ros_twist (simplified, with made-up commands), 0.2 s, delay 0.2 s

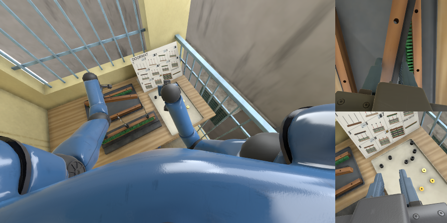R 501 -38 332, 70 2 -71, 3 -100 0, 32. L 611 457 110, -2 20 -98, 100 8 0, 34. Base. Camera 93 -6 848, 44 -4 -90, -10 -100 0

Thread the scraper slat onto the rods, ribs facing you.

right_twist: {linear: {x: 0.000, y: 0.000, z: 0.000}, angular: {x: 0.00, y: 0.00, z: 0.00}}
right_gripper: {position: 0.032}
left_twist: {linear: {x: 0.040, y: -0.078, z: 0.097}, angular: {x: 0.02, y: 0.00, z: -0.72}}
left_gripper: {position: 0.000}
cmd_vel: {linear: {x: 0.000, y: 0.000}, angular: {z: 0.00}}
